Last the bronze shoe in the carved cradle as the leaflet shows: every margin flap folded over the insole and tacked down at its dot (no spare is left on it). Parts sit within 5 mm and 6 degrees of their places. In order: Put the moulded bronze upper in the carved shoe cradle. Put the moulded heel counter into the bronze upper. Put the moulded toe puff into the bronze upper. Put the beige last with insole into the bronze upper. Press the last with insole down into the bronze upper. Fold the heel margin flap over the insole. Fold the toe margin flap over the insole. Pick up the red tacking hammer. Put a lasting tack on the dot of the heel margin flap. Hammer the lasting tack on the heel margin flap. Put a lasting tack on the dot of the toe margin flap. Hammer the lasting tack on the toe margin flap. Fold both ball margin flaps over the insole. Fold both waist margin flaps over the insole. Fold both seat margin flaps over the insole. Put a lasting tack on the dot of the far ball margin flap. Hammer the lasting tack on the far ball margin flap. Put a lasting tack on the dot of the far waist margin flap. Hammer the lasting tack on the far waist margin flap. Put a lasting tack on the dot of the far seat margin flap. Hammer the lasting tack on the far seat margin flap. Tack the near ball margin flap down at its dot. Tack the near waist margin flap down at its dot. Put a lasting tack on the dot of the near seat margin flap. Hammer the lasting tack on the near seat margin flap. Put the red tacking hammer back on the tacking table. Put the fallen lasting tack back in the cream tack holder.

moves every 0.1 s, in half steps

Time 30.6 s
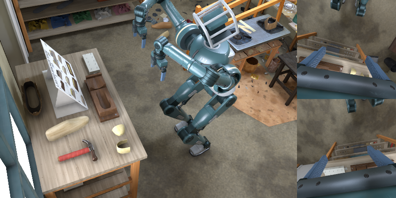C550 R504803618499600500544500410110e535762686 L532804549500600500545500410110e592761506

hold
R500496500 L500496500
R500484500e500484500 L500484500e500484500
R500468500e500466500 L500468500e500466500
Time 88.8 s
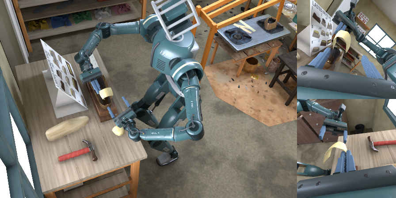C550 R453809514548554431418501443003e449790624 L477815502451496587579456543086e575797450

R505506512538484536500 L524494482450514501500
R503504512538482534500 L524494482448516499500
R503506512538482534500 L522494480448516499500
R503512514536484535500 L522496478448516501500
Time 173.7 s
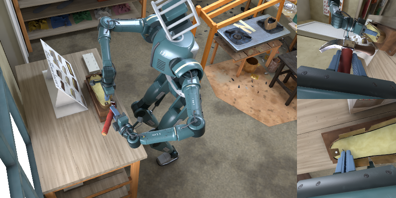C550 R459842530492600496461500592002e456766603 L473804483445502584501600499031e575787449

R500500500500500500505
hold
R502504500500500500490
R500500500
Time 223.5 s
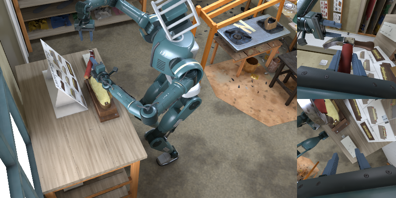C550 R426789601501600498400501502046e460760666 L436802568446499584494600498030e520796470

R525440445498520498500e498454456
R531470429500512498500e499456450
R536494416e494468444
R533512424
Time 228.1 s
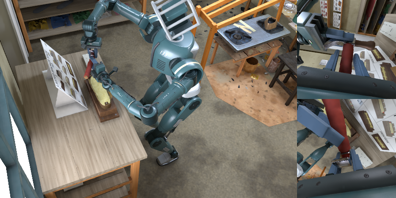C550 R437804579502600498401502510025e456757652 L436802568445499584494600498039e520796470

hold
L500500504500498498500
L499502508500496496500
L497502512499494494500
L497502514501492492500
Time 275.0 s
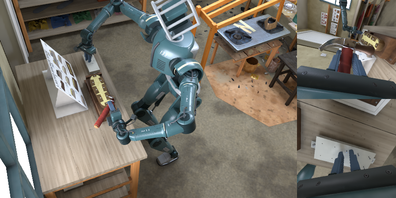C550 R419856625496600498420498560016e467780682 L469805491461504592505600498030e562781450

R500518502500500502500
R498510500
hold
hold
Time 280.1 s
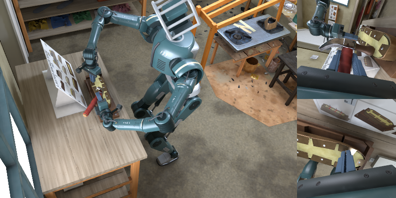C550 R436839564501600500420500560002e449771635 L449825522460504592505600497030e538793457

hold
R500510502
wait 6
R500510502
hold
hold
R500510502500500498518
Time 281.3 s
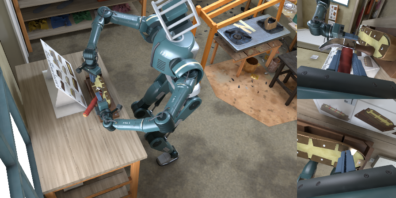C550 R436839564501600500420501560002e449771636 L449825522460504592505600498030e538793457

hold
hold
hold
hold
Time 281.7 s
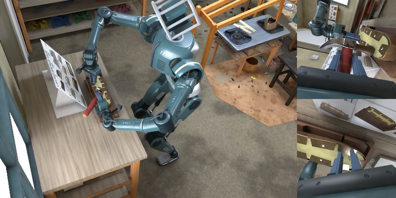C550 R436841564501600500420501560020e449771636 L449825522460504592505600498030e538793457

hold
R498496498 L502514500
R498492498 L502512500
R500484500500500500526 L500506500498500498500
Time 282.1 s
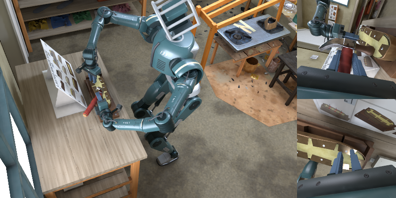C550 R436839564501600500420501560021e449771636 L449825522460505592505600497030e538793457

R500470500 L500498500
R498450500 L500484502500502500500
R498428500500496500500 L502462500
R500410502498492500500 L497446510
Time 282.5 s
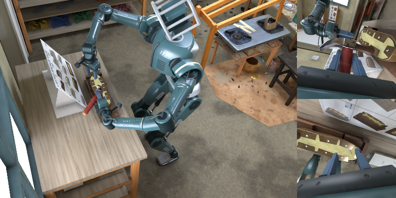C550 R436826564501600500419501558046e450766637 L449820522461505592506600497030e538790457

R500400502498492500500 L489444527
R498396502498490500500 L479450548
R498394502498490500500 L468460567
R498394502498490500500 L464466580500500498500
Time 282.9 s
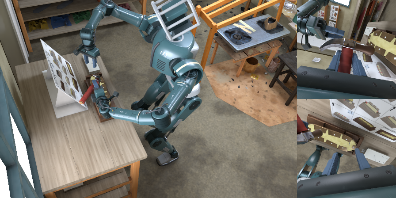C550 R435803564501600498415502552046e453758638 L443810534461505592506600497030e533786459

R498396502498490500500 L462466584
R498414502498490500500 L464466582498500498500
R498446502500492498500 L464466580
R498482500500496500500 L469472569
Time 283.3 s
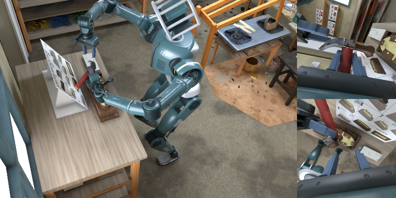C550 R435787565502600497411503546046e456751636 L435803553461507592507600495030e522782467

R500510500 L477480551500498500500
R502518500500500500500 L487486527
L495490513
hold
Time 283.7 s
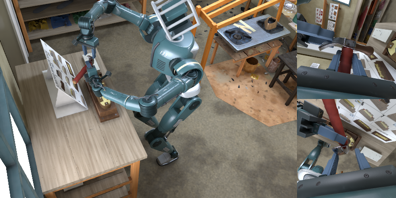C550 R435789565502600497411503546046e455752636 L432801558461507592507600495030e517780471

hold
hold
R502508500502498504500
R504518500505496508500 L500500498
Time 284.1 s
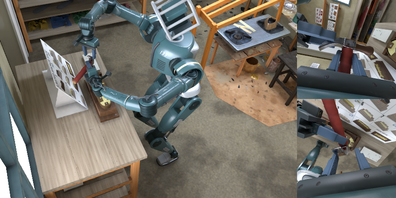C550 R436790565500600498411501545046e455752636 L432801558461507592507600495030e517780471

R508528499507496511500
R510536499509494513500
R508538499507494511500
R504536500505498506500
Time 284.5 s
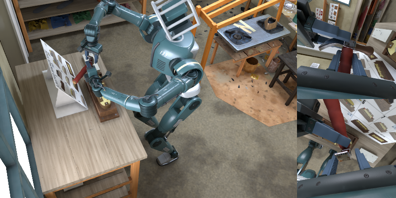C550 R437798564491600504409491541046e455753636 L432801558460507592507600495030e517781471

R500526500502500502500
R498516500
hold
R500502500
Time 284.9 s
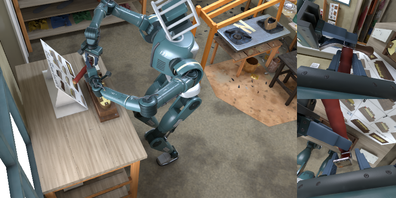C550 R437801565491600504409490541046e454754636 L432801558460507592507600495030e517781471

R500500500500500500460
R500500500500500500460
R502500500500500500460
R502500500500500500467
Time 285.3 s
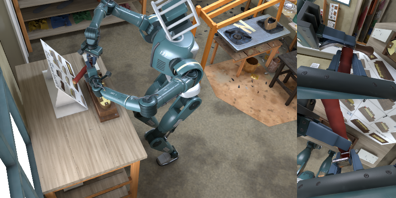C550 R437801565491599504409490541025e454755636 L433801558461507592507600495030e517781471

L500498500500500500500
hold
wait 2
L500500500500500500510
L500500500500500500509
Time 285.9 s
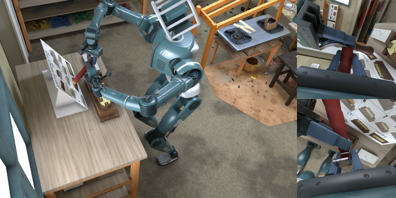C550 R437802565491600504409490541025e454755636 L433801558461508592507600495034e517780471

hold
hold
hold
hold
L502500500502500504500
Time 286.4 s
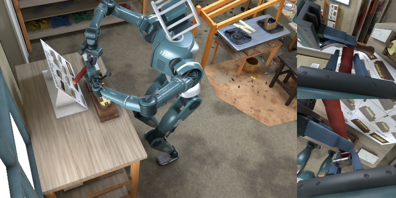C550 R437802565491600505409490541025e454755636 L433801558461507592506600495039e517780471

L506498499507504507500
L510498499509506509500e502520498
L510498497509506511500e502514498
L510498497507504509500e502510498
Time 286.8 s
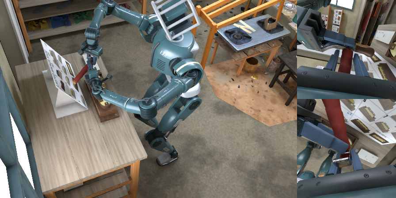C550 R437802565491600505409490541025e454754636 L434801557465499594499600501039e518784471

hold
hold
R500496500 L500500502
L500500502500500500461
hold
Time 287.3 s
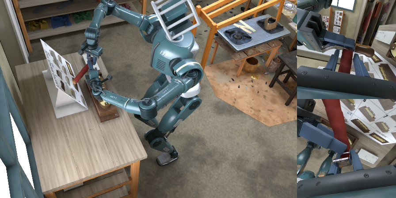C550 R437802565491600505409490541025e454755636 L435801557465498594498600502038e518785471

hold
hold
hold
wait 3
R500500500500500500521
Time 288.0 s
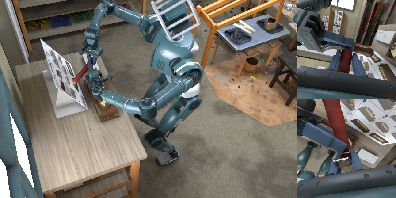C550 R437801565491600504409490541025e454754636 L435801557465498594498600501031e518785471

hold
hold
hold
hold
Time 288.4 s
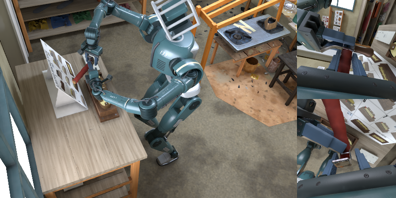C550 R437801565491600504409490541046e454754636 L435801557465498594498600501031e518785471

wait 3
R502492500
R502476500
R504452498500500500474
R506430497
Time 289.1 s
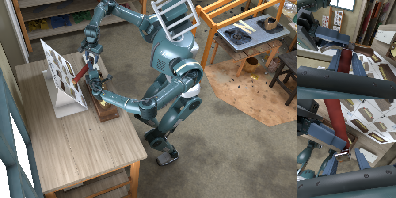C550 R437796564491600504409490541042e455752635 L435801558465498594498600501031e518785471

R503426510498504498500
R495438529496512496500
R481464556495522492500e509490545
R473492577493528489500
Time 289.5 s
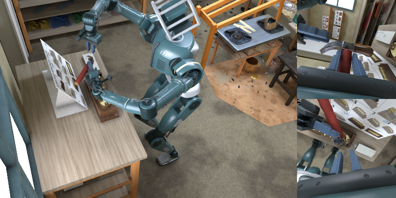C550 R436783571495600502413494550020e457748639 L435801557465498594498600501031e518785471

R474526587495524490500
R482560582497514494500
R489580573
R493590569
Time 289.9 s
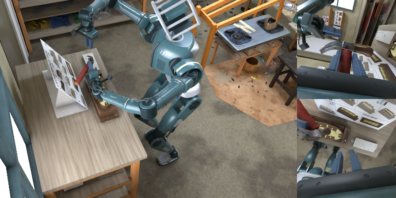C550 R432794589500600499420500560020e458756657 L435801557465498594498600501031e518785471

R495594567
R497594567e518544564
R497594569e522542560
R495592569e526544560
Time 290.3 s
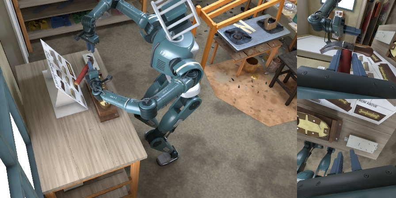C550 R430815604500600500420500560020e462767672 L435801557465498594498600501031e518785471

R495592567e528546556
R495594567e529542549
R495592567e531538545
R495592567e530536539
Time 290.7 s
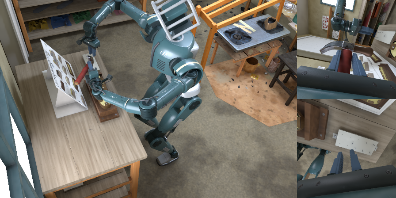C550 R429836619500600500420500560020e468776683 L435801557465498594498600501031e518785471

R496580559e527524531
R498558542
R498532524
R499512510
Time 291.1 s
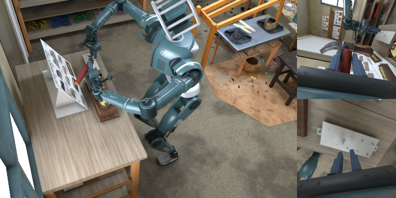C550 R428850629500600500420500560020e472781688 L435801557465498594498600501031e518785471

hold
R500498500
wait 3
R502500498
hold
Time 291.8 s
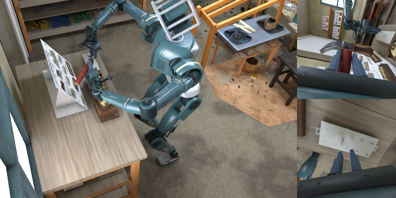C550 R428850629499600500420500560020e472781688 L435801557465498594498600501031e518785471

hold
R500498500
hold
R500498498500500500518 L502498498
R503490486500494500500 L511500489
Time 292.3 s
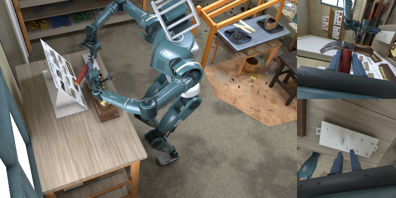C550 R428850629500600500420500560020e472781688 L435801557465498594498600501031e518785471

R507478469500484500500 L524502480
R511464449500472500500 L546504479500498502500
R513454430500464500500 L567504483
R516452420500460498500 L579504486500498500500
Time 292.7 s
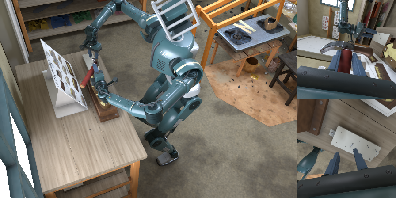C550 R430843618500600500410500543038e467778683 L445802553464498593497600501031e526785464

R516454416500458498500 L581506486
R515460410498454500500e459474436 L569506465500498500500
R517468404498452500500e461472430 L550506437498498500500
R518482402500452500500 L526504415
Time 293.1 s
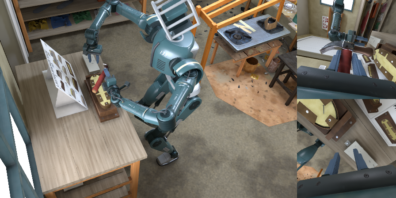C550 R434834598500600500400500509038e458772669 L460803545461499592498600500031e541785455

R518492402500450500500 L508502403500500498500
R519502404500450500500 L498500398
R519508408498454500500 L492502400500498500500
R515510426498464500500 L490502419
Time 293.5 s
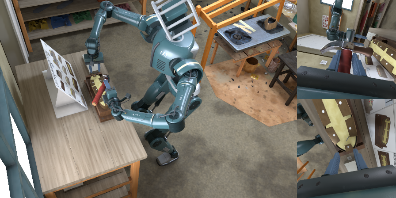C550 R438833576500600500404500472038e451771650 L460804524461500592499600500031e550783452

R509508451498474500500 L492500444
R504506478 L495498474500500500500
hold
R500500500500500500500 L500498500
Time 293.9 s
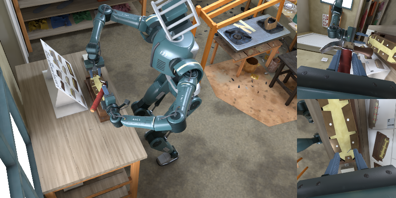C550 R439835570500600500408500461038e450772644 L459804516461500592499600499031e551783452

hold
hold
R500508502
R500516502
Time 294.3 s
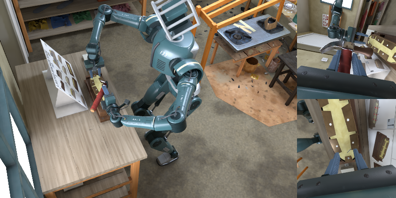C550 R439835570500600500408500461038e450772644 L459804516461500592499600499031e551783452

R502524500502500498500
R502528500e497508492
R500522500e500500496
R500512502e500502500
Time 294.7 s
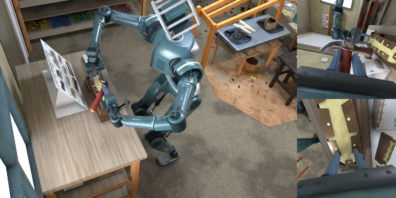C550 R439841570501600501408501461038e450774642 L459804516461500592499600499031e551782452

R500504502
hold
R500500500
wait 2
R500502500
hold
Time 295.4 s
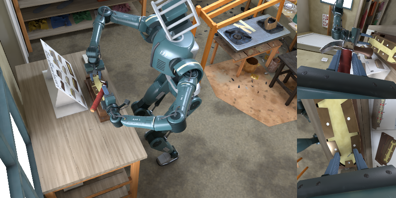C550 R439841570501600500408501461038e449774643 L459804516461500592499600499031e551782452

R500502500
R500502500
R500504500
R500504500500500500495
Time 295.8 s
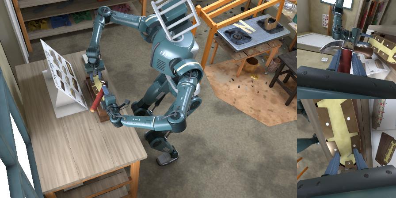C550 R439842570501600500408501461038e449775643 L459804516461500592499600499031e551782452

hold
hold
R500502500500500500495
hold
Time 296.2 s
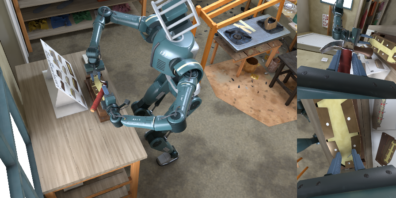C550 R439842570501600501408501461029e449775643 L460804516461500592499600499031e551783452

R500502500500500500495
hold
R500504500500500500495
hold
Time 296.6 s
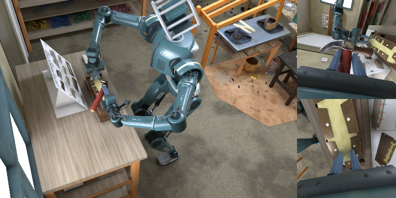C550 R439842569501600500408501461019e449775642 L460804516461500592499600499031e551782452

R502502502500500500495
hold
R500504502500500500495
hold
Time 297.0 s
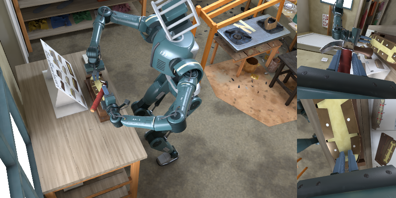C550 R439842569500600500408500461008e449775643 L459804516461500592499600499031e551783452

R502502502
hold
hold
R500504502
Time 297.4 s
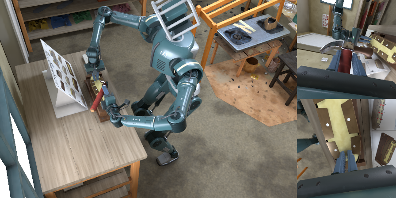C550 R439842570500600500408500461008e449775643 L459804516461500592499600499031e551783452

hold
hold
hold
R500502502
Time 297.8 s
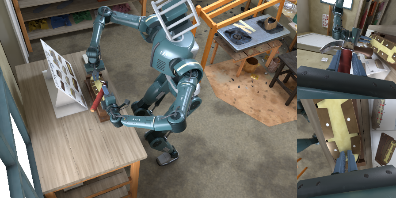C550 R439842570500600500408500461008e449775643 L460804516461500592499600499031e551782452

hold
hold
hold
R502504502502500500497
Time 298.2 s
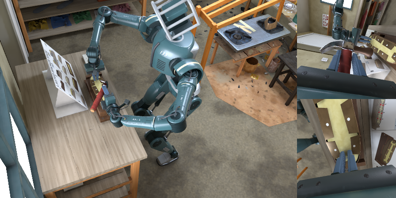C550 R439842570500600500408500461008e449775643 L459804516461500592499600499031e551783452

hold
hold
R500502502500500498500
hold
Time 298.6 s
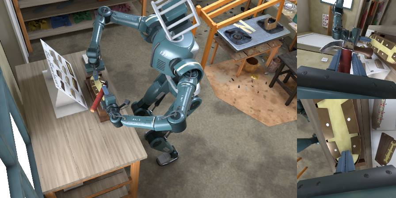C550 R439842570501600501408501460000e449775643 L459804516461500592499600499031e551782452

hold
hold
R500504500
hold
hold
